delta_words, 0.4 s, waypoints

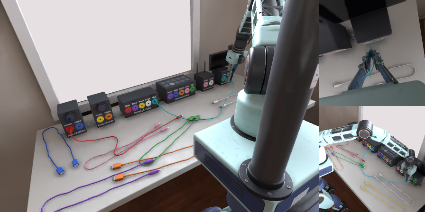R 388 463 1071, -10 97 22, 89 -1 45, 10. Base. Camera 1303, -5 50 87, 100 10 0

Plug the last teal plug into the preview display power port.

R left 5 up 2 away 10 tipaway 0 close 10 B499500500
